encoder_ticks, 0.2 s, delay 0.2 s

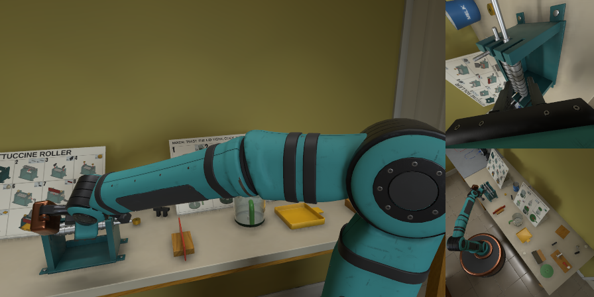R joints -35 -15 122 -43 31 -19, 590 270 116, 79 12 -61, -62 18 -76, 31. Base. Camera -181 274 472, 84 -49 -23, -51 -86 -3
1655,1877,3432,1562,2399,1830,31,0,0,2048

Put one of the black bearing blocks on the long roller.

1647,1862,3431,1574,2416,1819,31,0,0,2048
